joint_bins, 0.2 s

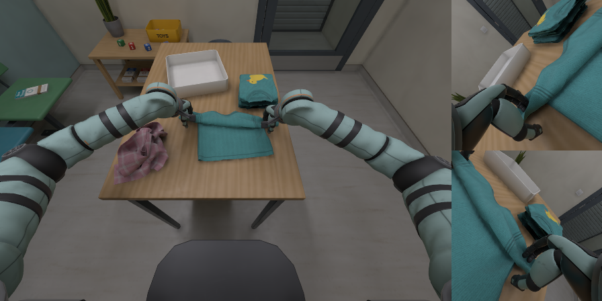R joints 56 47 -48 102 61 -86 77, 570 -155 839, 0 0 -100, 99 13 0, 36, tips 13 15 104, 18 64 105, 3 63 105. L joints 61 45 -52 95 62 -82 75, 594 143 840, 0 0 -100, -99 14 0, 35, tips 13 -15 104, 18 -63 106, 3 -63 105. Torso joints 210. Base. Head 0 48. Camera 157 0 1318, 54 0 -84, 0 -100 0

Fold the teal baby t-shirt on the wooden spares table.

131 130 130 131 135 123 129 130 128 126 128 128 130 128 128 130 128 131 131 130 131 134 124 128 129 128 131 128 128 126 128 128 126 128 128 128 128 128 128 128
